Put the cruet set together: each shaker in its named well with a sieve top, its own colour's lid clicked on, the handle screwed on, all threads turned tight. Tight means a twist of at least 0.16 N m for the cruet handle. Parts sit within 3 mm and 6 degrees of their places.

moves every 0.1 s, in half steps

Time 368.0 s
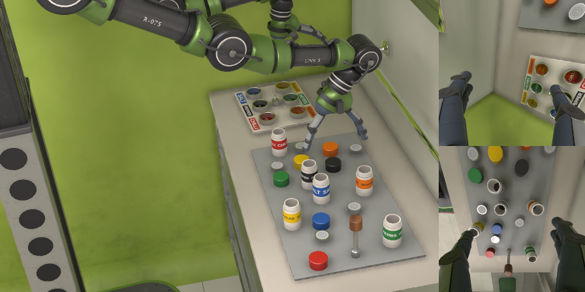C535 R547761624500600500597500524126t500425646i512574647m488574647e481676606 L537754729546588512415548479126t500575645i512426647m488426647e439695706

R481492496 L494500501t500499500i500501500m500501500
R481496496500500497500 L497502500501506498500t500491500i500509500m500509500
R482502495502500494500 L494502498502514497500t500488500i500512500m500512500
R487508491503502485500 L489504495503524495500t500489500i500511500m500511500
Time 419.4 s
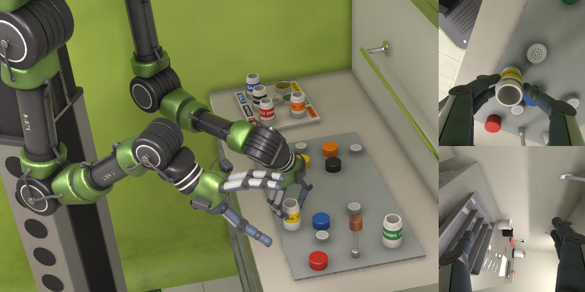C535 R502711500591520464519402492126t500425646i512574647m488574647e384726550 L516795602500600500584500554033t500524643i512474646m488473646e433727647

L500450539500494500500
L502446574500488500500
L503454607500484500500
L505466626500480500500t500462479
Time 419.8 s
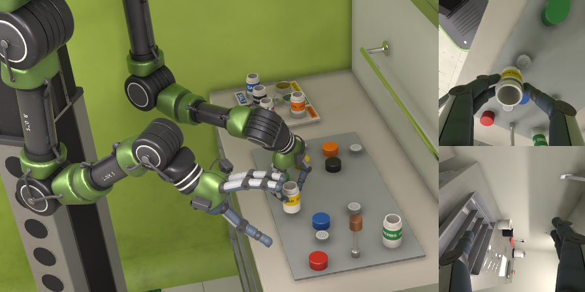C535 R502711500591520464519402492126t500425646i512574647m488574647e384726550 L517787613500600499581501559033t500524643i512474646m488473646e428727650

L506474634500478500500
L505480636503478500500
L505482636503478500500
L505484636503480500500
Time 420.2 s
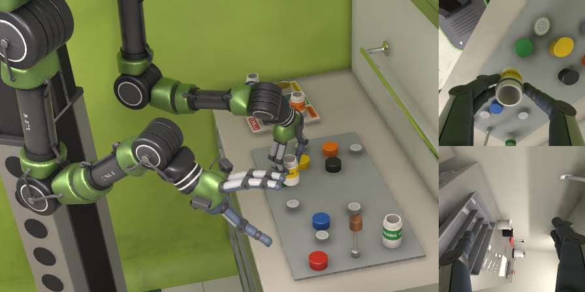C535 R502710500591520464519402492126t500425646i512574647m488574647e384726550 L518783635500600499573501568033t500524643i512474646m488473646e421726652

L507484637500478500500
L507484637500480500500
L506482638501478498500
L506482638503478500500
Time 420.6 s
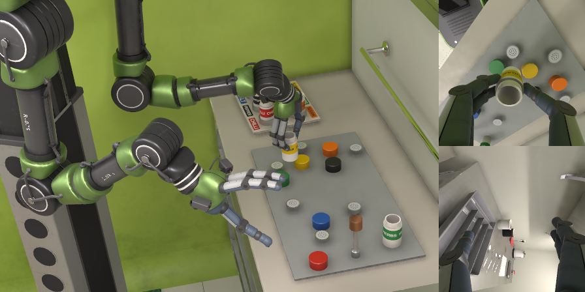C535 R502710500591520464519402492126t500425646i512574647m488574647e384726550 L520780658499600498564502577033t500524643i512474646m488473646e419726649

L507482637503478500500
L508480638503478500500
L508482638503480500500
L507480639503480500500
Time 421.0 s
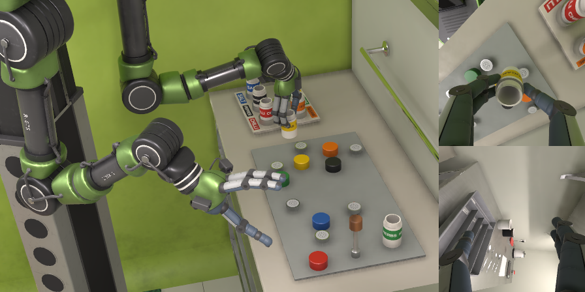C535 R502710500591520464519402492126t500425646i512574647m488574647e384726550 L521777682500600499554501584033t500524643i512474646m488473646e425727647

L506482638502480501500
L506482638500478500500
L507482639500478500500t500462480m500536484
L508480638501478498500
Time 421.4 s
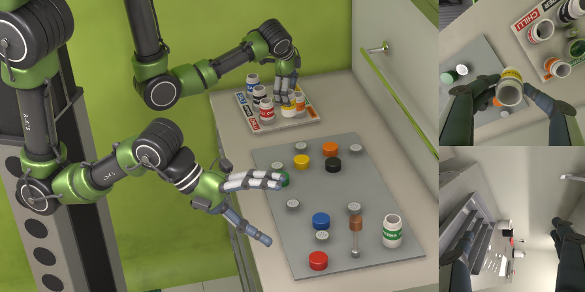C535 R502710500591520464519402492126t500425646i512574647m488574647e384726550 L523774705499600498543502590033t500524643i512474646m488473646e435727650

L507480637503478500500
L505480636503478500500
L505480636502478501500
L506480638500480500500
